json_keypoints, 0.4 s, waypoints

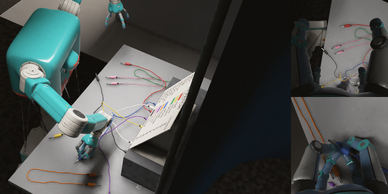R 308 -399 22, -32 -63 -71, 86 12 -49, 10, tips 0 -8 118, 17 0 122, 0 16 122, -4 0 116. L 289 353 297, 16 0 -99, 69 71 11, 126, tips 0 73 123, 73 0 123, 0 -73 123, -72 0 123. Base. Camera 590 -1265 1513, -2 67 -74, 98 18 13
{"right": {"points": [346.1, -323.9, 107.6, 294.8, -400.8, 29.6, 320.9, -397.1, 14.6], "thumb": [0.0, -7.9, 117.6], "index": [16.5, 0.0, 121.6], "middle": [0.0, 15.9, 121.6], "ring": [-4.3, 0.0, 115.6]}, "left": {"points": [269.5, 352.6, 415.3, 339.5, 404.8, 305.3, 238.1, 301.0, 288.5], "thumb": [0.0, 72.8, 123.4], "index": [72.8, 0.0, 123.1], "middle": [0.0, -72.5, 123.1], "ring": [-72.3, 0.0, 123.0]}, "base": [0.0, 0.0, 0.000]}

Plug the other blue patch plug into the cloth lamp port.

{"right": {"points": [353.2, -272.8, 237.7, 326.0, -357.9, 157.0, 342.1, -351.4, 147.1], "thumb": [0.0, -3.6, 114.7], "index": [-5.4, 0.0, 108.7], "middle": [0.0, -5.0, 109.0], "ring": [2.5, 0.0, 111.1]}, "left": {"points": [269.5, 352.7, 415.4, 339.5, 404.9, 305.3, 238.1, 301.0, 288.6], "thumb": [0.0, 72.7, 123.4], "index": [72.8, 0.0, 123.5], "middle": [0.0, -72.9, 123.3], "ring": [-72.7, 0.0, 123.2]}}
